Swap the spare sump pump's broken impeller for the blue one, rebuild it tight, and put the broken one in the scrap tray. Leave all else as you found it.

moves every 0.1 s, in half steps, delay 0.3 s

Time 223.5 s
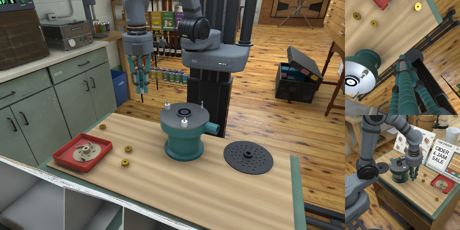C531 R470581432499600499408499538016e504468462

R616480443
R618492441
R613498445
R604502451
R582504460
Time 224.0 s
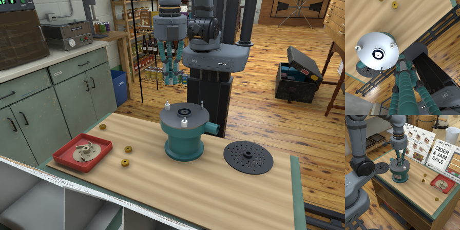C531 R500567417499600500408499538016e525466464

R558506472
R531506485
R511504494
hold
hold
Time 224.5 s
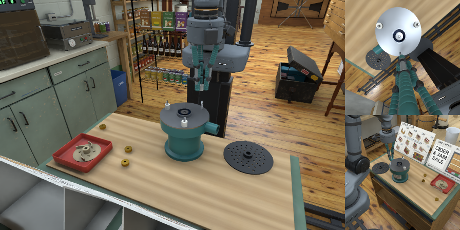C531 R523568407499600500408499538016e535466457

R500522502
R499542504
R500546502
R500538500
R502528500
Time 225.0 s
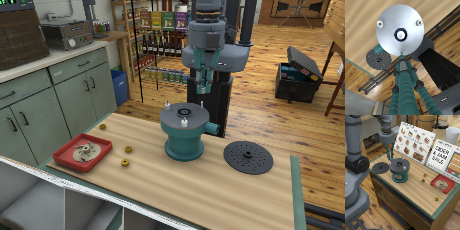C531 R523570406500600500408500538016e536467456

R500518500
R500508500
R500502500
hold
hold
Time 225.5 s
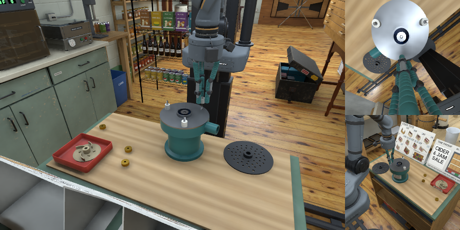C531 R523580407500600500408500538016e535468451

R500516500
R500532500
R500534500
R500524500
R500512500
R500506500
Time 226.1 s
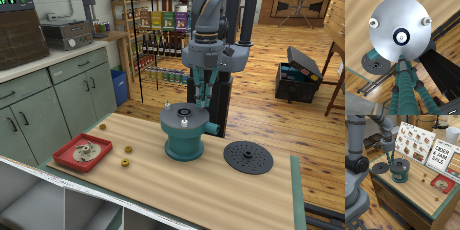C531 R523584407500600500408500538016e534469449

hold
hold
R500506500500500500525
hold
hold
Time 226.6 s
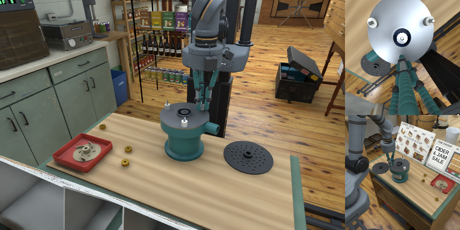C531 R523586407500600500408500538016e534470447

hold
hold
hold
R498492502
R498474500
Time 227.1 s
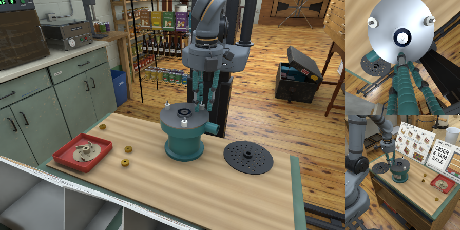C531 R524586407500600500407500538040e534470446

R505452497
R517434493
R542440479
R578464459
R601498447
